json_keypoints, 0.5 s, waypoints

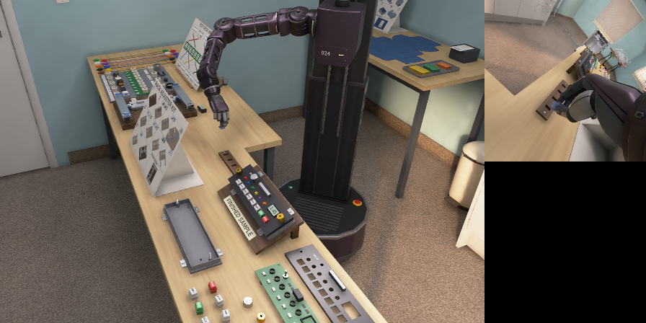R 453 -348 891, 2 2 -100, 61 79 3, 3, tips 12 32 104, 20 47 105, 5 48 105, -9 34 49, -17 32 45. Base. Camera 1820 287 1707, -77 -31 -55, -37 93 0
{"arm": {"points": [450.6, -350.5, 1011.4, 446.3, -357.3, 891.2, 460.0, -339.4, 891.8], "thumb": [12.4, 32.4, 103.9], "index": [20.3, 47.0, 105.4], "middle": [5.4, 48.1, 104.6], "ring": [-8.6, 33.8, 49.1], "little": [-17.3, 32.4, 45.0]}, "base": [0.0, 0.0, 0.000]}

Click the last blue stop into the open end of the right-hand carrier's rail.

{"arm": {"points": [402.8, -397.9, 1013.5, 400.0, -402.4, 893.2, 411.4, -386.0, 894.0], "thumb": [15.3, 52.6, 95.3], "index": [17.6, 35.8, 100.8], "middle": [4.6, 38.3, 99.8], "ring": [-8.8, 33.9, 48.7], "little": [-16.8, 32.3, 45.2]}, "base": [-0.1, 0.1, 0.000]}
